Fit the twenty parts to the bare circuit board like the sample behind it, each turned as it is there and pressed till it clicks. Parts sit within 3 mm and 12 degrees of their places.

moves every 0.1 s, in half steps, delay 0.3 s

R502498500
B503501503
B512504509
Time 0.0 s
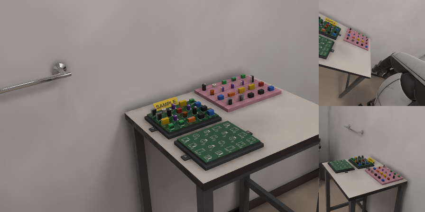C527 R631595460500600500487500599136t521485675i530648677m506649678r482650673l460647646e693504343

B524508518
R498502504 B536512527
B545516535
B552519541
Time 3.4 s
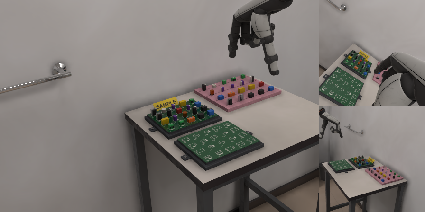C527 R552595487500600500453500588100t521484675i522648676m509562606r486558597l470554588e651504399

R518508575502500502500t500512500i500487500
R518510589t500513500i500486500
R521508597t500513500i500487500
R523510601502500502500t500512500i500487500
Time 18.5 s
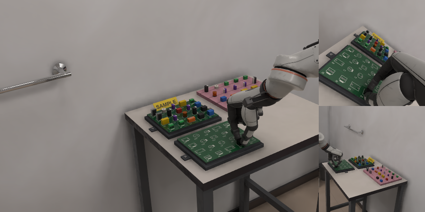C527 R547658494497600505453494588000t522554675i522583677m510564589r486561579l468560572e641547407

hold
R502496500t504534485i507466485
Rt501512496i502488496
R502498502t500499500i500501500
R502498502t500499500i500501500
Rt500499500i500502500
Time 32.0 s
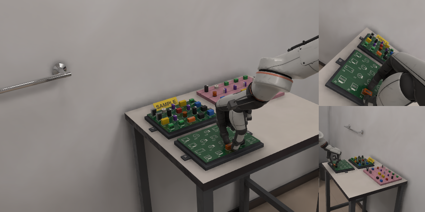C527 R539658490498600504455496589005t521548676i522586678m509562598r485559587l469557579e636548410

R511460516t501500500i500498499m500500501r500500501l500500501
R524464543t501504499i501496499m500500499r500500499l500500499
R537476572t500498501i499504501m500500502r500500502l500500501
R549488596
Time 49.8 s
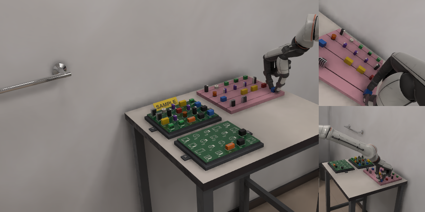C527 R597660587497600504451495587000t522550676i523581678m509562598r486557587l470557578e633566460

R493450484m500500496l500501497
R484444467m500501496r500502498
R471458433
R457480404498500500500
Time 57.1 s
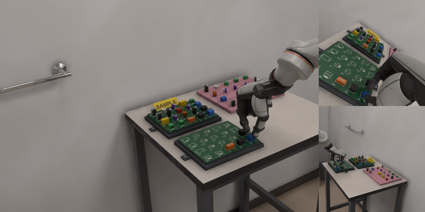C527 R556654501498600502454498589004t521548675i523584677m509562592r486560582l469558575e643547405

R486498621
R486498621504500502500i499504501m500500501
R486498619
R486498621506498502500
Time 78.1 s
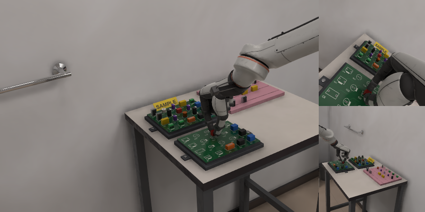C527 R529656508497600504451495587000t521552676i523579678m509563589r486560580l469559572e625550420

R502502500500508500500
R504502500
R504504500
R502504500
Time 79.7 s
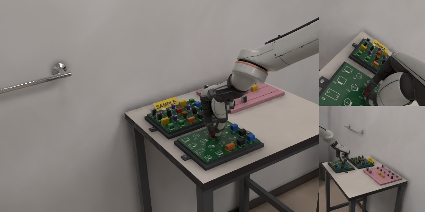C527 R529658508497600504456495589000t521554676i523580678m509563590r485561580l469559573e623550420

R506524498
hold
R504518500
R504510500
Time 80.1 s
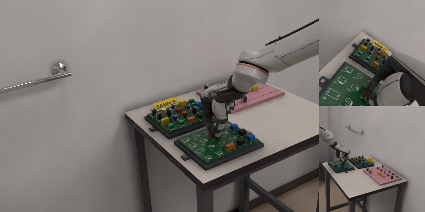C527 R529659507497600505455494589000t521554675i523580678m509564589r486561580l469559572e623550420

R504502502
R502496502
R502494502
hold
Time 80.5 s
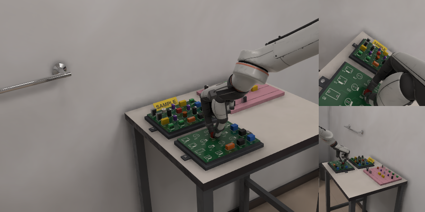C527 R529658508497600505455495589000t521554675i523580678m509564589r486561580l469559572e623550420

hold
R502498502t503524491i505475490
Rt500501500i500499500
Rt500499500i499501500
R502500500t499499500i498502500
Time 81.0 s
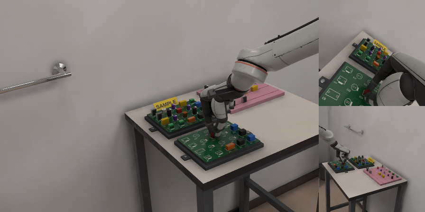C527 R529658508498600504456495589000t521554676i523579678m509564589r486561580l469559572e623550420

Rt500499499i499502499
Rt500499499i499503499
Rt500496500i499505500m500497504r500497504l501498504
R502496500i499503500m500497506r500497505l501498505
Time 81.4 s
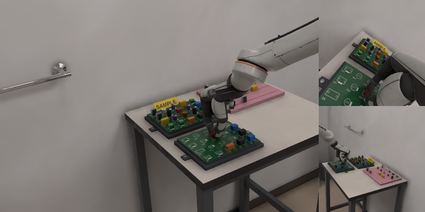C527 R529658508498600504456495589001t521551676i523582679m509564589r486561580l469559572e623550420

R502480500t500498500m500499504r500497505l500499504
R504464506t500500501m500500509r500497505l500500504
R511460529i500499500r500497505l500500504
R523472557m499501506l501500504
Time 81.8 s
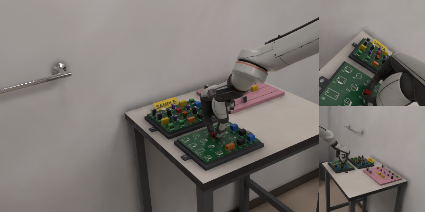C527 R529658508498600504456495589005t521547676i522586678m509561594r486559584l469557576e623550420

R530484585500498500500m499500503r500500503
R537492602m500500503r500500502l501500502
R539498610500498502500m500500503r500501502l500500502
R539498610m500500503r500501502l500499502
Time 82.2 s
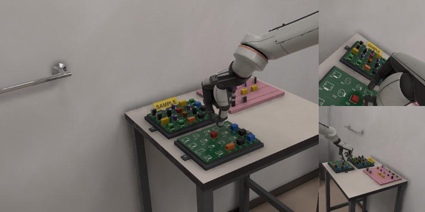C527 R532651516498600504455495589005t521547677i522585678m509562601r486555589l469557581e625550421

R541498610r500501502
R541498610502498500500m500500501r500501502
R539498608l501499501
R539498610
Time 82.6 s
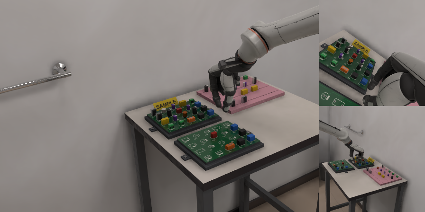C527 R540651540497600503454496589005t521548677i522585678m509562605r486556592l469557583e621553431

R541498610504500502500
R539498608
R539498608
R539498608502498500500
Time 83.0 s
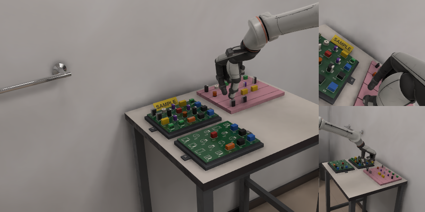C527 R549651564498600503453497588004t521548677i522585678m509562606r486557594l470556584e619560446

R535498596
R528498579
R521500557504500502500
R514502537
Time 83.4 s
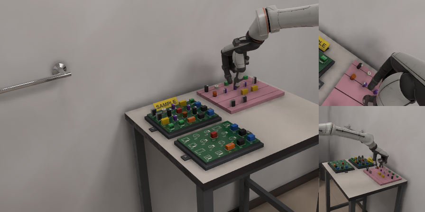C527 R558651587498600503451497587004t521548677i522585678m509562606r486557594l470556584e618571462

R507502518
hold
hold
hold
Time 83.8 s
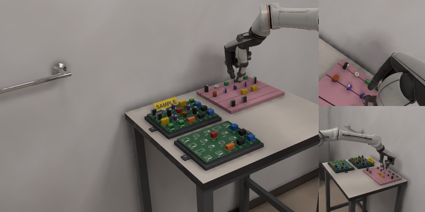C527 R562651599497600503451496587004t521548677i522585678m509562606r486557594l470556584e618581472

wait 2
R500498498
hold
R500498498
hold
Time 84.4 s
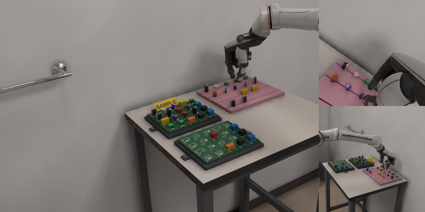C527 R562652599497600504451495587004t521548677i522585678m509562606r486557594l470556584e618581472

hold
R500510498
R500522498
R500532498
R502530498
R502526498
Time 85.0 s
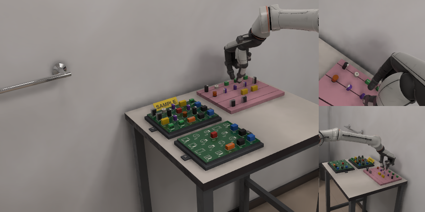C527 R562653599497600504451495587004t521548677i522585678m509562606r486557594l470556584e618581472

R502516500
R500506500
hold
hold
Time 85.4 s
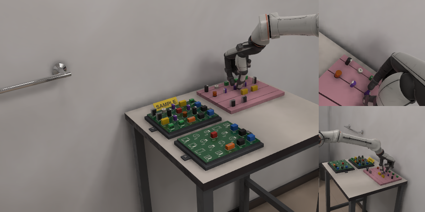C527 R562660599497600504451495587004t521548677i522585678m509562606r486557594l470556584e618582473

Rt500504500i500497500
R502498498t500506500i500495500
Rt500506500
Rt500502499i500499499
Rt501505498i501495498m500500498r500500499l500500499
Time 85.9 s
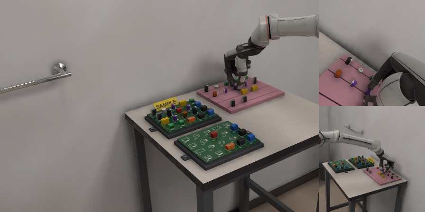C527 R561660599497600504451495587004t521548677i522585678m509562606r486557594l470556584e618582473

Rt501509497i502491497m500499495r500500496l501500496
Rt501512497i502489497
Rm500500495r500500496l501501496
Rm500500495r500500496l501501496
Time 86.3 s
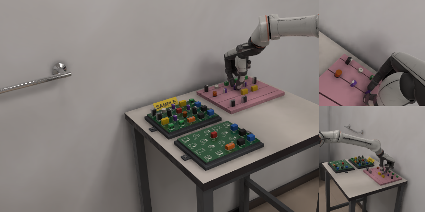C527 R562660599497600504451495587000t521551677i522582678m509562605r486557594l470556584e618582473

Rr500500496
Ri501489496m500500496r500501496l500501497
R502494498m500500496r500501496l500501497
R502482498
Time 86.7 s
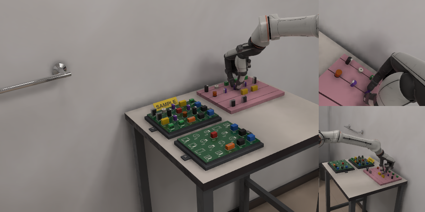C527 R562660599497600504451495587000t522552677i523582678m509562599r486557588l470557579e618582473

R500466496t501511496m500500496r500501496l500501497
R495450484
R488444463m500501496r499501498l500501498
R476458427r499502498l500501499
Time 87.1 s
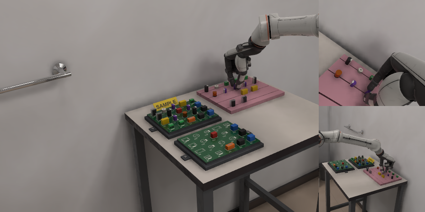C527 R562659599497600504451495587000t521552677i523581678m509562594r486557584l470558575e618582472

R467482397
R462494382498498500500m500501499r500502499
R462498380
R462500380
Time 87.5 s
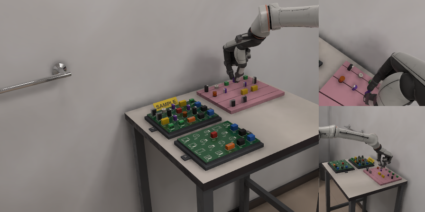C527 R559649591497600505452494587000t522552676i523581678m509563590r486559581l469559573e618574465

R462500380
R462498380
R462498380
R460500382
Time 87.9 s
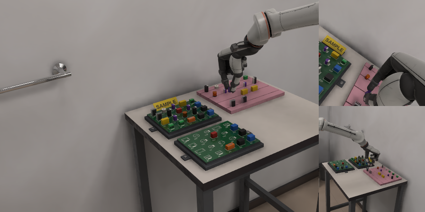C527 R550649566496600505451494587000t522552676i523581678m509564589r486560580l469560572e620560447

R460500380
R462500382498498500500
R462500382
R462500382
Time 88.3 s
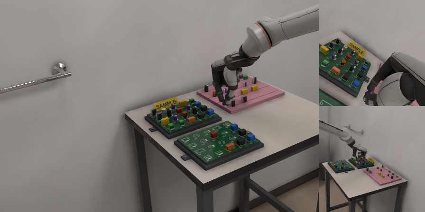C527 R541649540496600505451494587000t522552676i523581678m509564589r486560580l469560572e623553432

R460500382
R465500394496498500500
R472504409
R481518437
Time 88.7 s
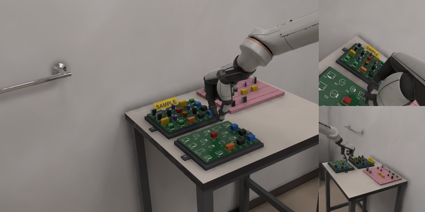C527 R532649515496600505450493587000t522552676i523581678m509564589r486560580l469560572e627550420

R488532463
R495534482
R500524496
R502510500
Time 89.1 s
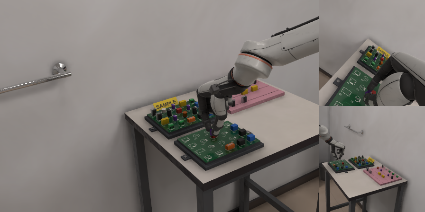C527 R526650496496600505450494586000t522552676i523581678m509564589r486560580l469560572e629548414

hold
R502498500
hold
hold
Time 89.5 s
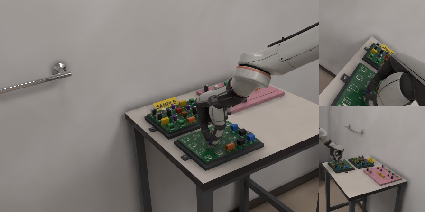C527 R525656493496600504450495586000t522552676i523581678m509564589r486560580l469560572e627549415

hold
hold
R504498502
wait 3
R500500500502492500500
R500500502502486498500
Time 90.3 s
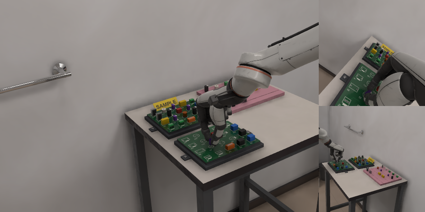C527 R525656494496600504450495586000t522552676i523581678m509564589r486560580l469560572e628549415

R502500502500490498500
R502502500
hold
R502504500
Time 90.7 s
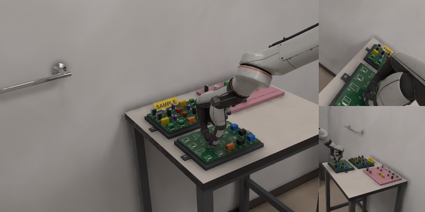C527 R525656494497600504445495583000t522552676i523581678m509564589r486560580l469560572e628549415

R502504500
R504504500
hold
R502498500
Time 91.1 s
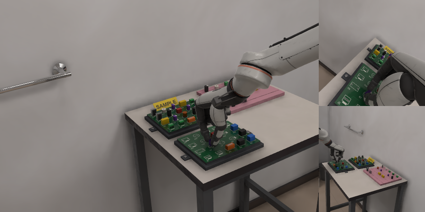C527 R525657494497600504444495583000t522552676i523581678m509564589r486560580l469560572e627549416

hold
hold
Rt502515496i502487496m500500501
R502500500t503526491i504476491m500500502r499500501l501499501
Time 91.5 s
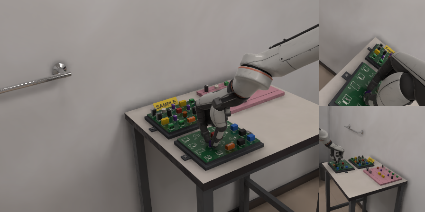C527 R525658494497600504444495583000t522552676i523581678m509564589r486560580l469560572e627549416

R502502500t504535485i506467485m500500501
R504506500t504535485i507466484r500501500
R504508498t504536485i506465484m500500499r500501499l500500499
R504512498t504535485i506465484
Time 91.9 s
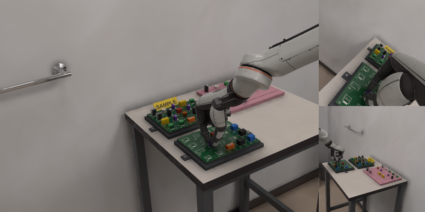C527 R525658494497600504444495583000t522553676i523581678m509564590r486560580l469559573e627549416

R504516498l500501499
R506518498
R506518498
R504516498
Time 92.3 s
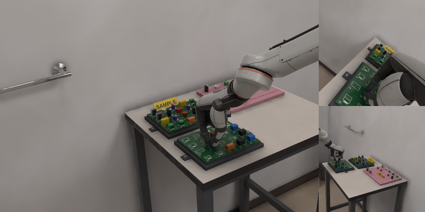C527 R525658494496600504444494583000t522554676i524581678m510564590r486561580l469559573e627549416

R504512500
R504506502
R502498502
R502492502
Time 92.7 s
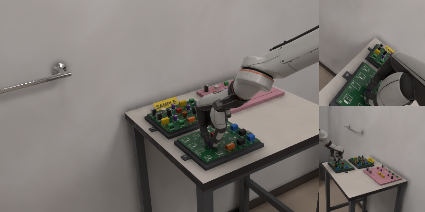C527 R525659494496600505444494582000t521554676i524581678m510564590r486561580l469560572e627549416

hold
hold
Rt503528489i504473489
R502496502t501510497i501491497
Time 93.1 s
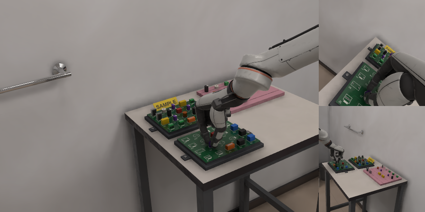C527 R525658494497600504444495583000t522554676i524580678m510564590r486561580l469560572e627549416

Rt500499500i500501500
Rt500499500i500501500
Rt500499500i500502500
Rt500499500i500502500
Rt500498499i500504499
Rt500500499i500501500
R502486500t500499499
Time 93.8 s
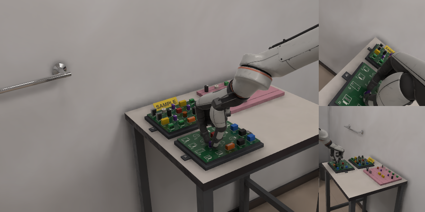C527 R525658494497600504444495583002t522550677i524582678m510564590r486561580l469560572e627549416

R504466504
R507460528t500499500m500500502r500499501l500499501
R511470562500502500500i499500500m500501505r500499502l501497504
R514486593m500499506r500497509l501497508
